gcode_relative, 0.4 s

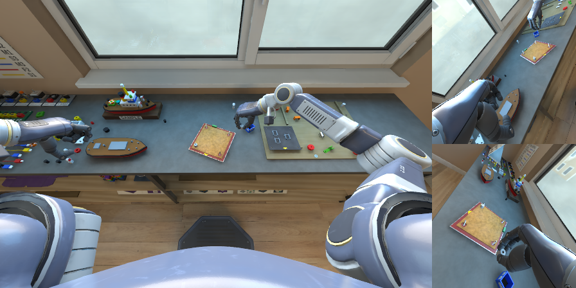R 534 -119 104, 1 2 -100, 40 92 2, 5, tips 15 37 124, 24 57 125, 6 57 126, -10 43 56, -22 42 51. L 344 420 232, 0 -1 -100, -88 48 0, 21, tips 17 -22 107, 17 -72 108, 6 -43 74, -10 -40 66, -21 -39 60. Base. Head 0 57. Camera 102 1 630, 54 0 -84, 0 -100 0

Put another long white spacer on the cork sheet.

T1 G91 G1 X14.9 Y48.7 Z-30.0 A0.1 B0.1 C-5.1 S0.0
T2 G91 G1 X0.1 Y0.5 Z-0.2 A0.0 B0.0 C0.0 S20.6
